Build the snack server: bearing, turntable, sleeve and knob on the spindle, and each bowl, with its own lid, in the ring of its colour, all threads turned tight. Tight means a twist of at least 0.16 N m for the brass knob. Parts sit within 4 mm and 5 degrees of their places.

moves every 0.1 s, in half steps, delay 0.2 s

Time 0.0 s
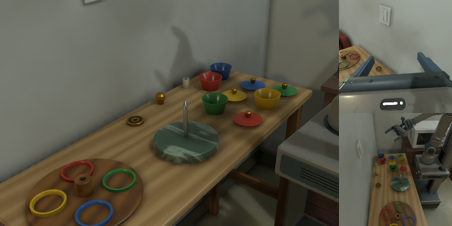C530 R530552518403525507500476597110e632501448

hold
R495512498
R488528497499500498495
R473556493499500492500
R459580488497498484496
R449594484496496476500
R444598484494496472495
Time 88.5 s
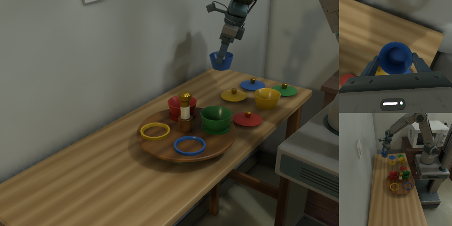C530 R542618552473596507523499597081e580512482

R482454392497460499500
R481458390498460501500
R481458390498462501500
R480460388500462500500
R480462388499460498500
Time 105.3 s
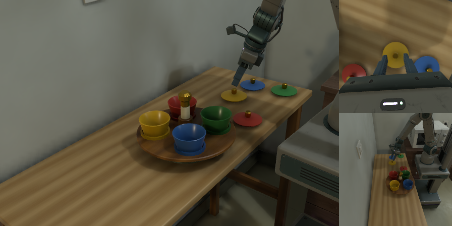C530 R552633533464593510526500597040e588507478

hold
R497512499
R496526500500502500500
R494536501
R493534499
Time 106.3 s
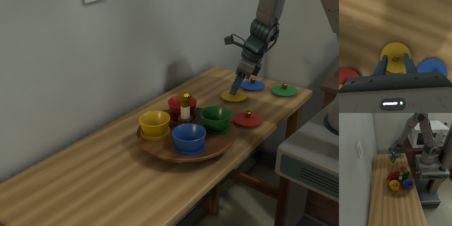C530 R551642533465593510527499596040e581511482

R500498500500500500460
hold
hold
R500500500
hold
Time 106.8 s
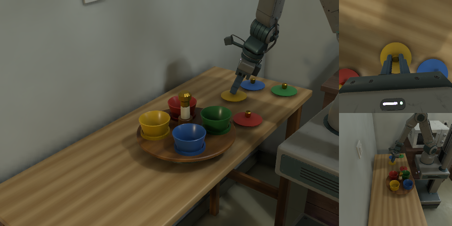C530 R551642533465593510527499596016e580511483

hold
R499480498
R496458495
R480432485500496500500
R463420471500492500500
R443422456500486500500
R430432444498482501500
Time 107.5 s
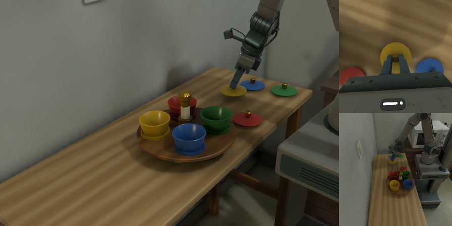C530 R549634532464593510526500597016e586508478

R423444436497480499500
R421452433499478498500
R419460429500478500500e500500467
R418466427498478501500
R419470425498478501500
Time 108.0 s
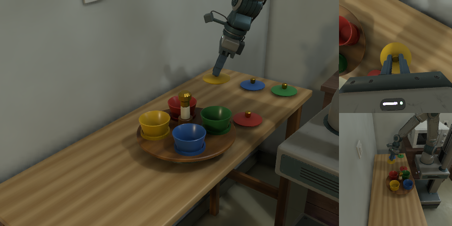C530 R532618518464593504511500599016e595503467

R419474425498478501500
R420478420501478502500
R421484417500478500500
R424486416498478501500
R426492415498478501500
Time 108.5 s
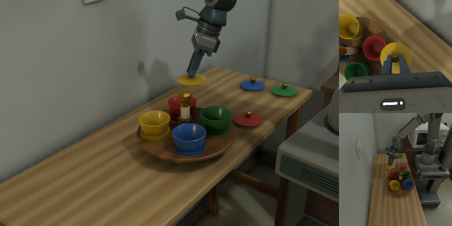C530 R511611500464593497492500600016e591504460

R431496411499478503500
R437502406500480500500
R447510403500482500500
R457518405500484500500
R476520423498488501500
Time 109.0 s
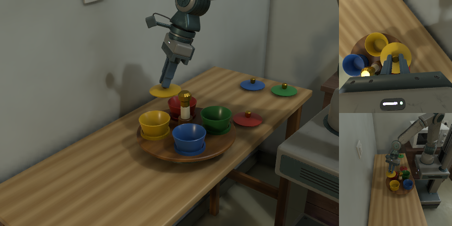C530 R493609477465593490473501596016e583508453

R491518447
R499510474
hold
hold
hold
